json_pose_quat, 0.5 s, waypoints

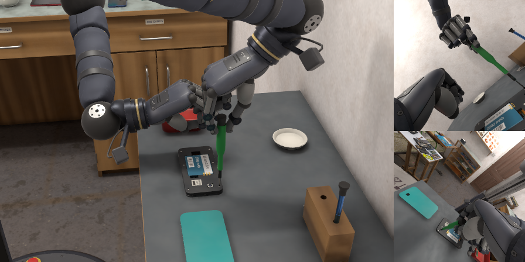R 501 -151 1019, -7 5 -100, -95 -31 5, 1, tips 14 38 124, 15 62 125, 7 45 62, -10 43 56, -21 40 52. L 490 -36 961, 83 26 -49, -51 2 -86, 0, tips 21 -44 81, 17 -48 124, 6 -44 74, -10 -40 66, -23 -38 60. Base. Camera 509 -868 1489, -6 83 -56, 100 7 -1
{"right": {"position": [0.501, -0.151, 1.019], "rotation": [0.000, 0.809, -0.586, -0.044], "gripper": 0.001, "thumb": [0.014, 0.038, 0.124], "index": [0.015, 0.062, 0.125], "middle": [0.007, 0.045, 0.062], "ring": [-0.010, 0.043, 0.056], "little": [-0.021, 0.040, 0.052]}, "left": {"position": [0.490, -0.036, 0.961], "rotation": [0.430, -0.649, 0.570, -0.264], "gripper": 0.000, "thumb": [0.021, -0.044, 0.081], "index": [0.017, -0.048, 0.124], "middle": [0.006, -0.044, 0.074], "ring": [-0.010, -0.040, 0.066], "little": [-0.023, -0.038, 0.060]}, "base": [0.000, 0.000, 0.000]}

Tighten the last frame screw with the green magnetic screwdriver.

{"right": {"position": [0.502, -0.151, 1.020], "gripper": 0.000, "thumb": [0.017, 0.056, 0.117], "index": [0.018, 0.043, 0.118], "middle": [0.007, 0.044, 0.063], "ring": [-0.010, 0.042, 0.057], "little": [-0.020, 0.040, 0.053]}, "left": {"index": [0.017, -0.048, 0.125], "middle": [0.006, -0.044, 0.075]}}
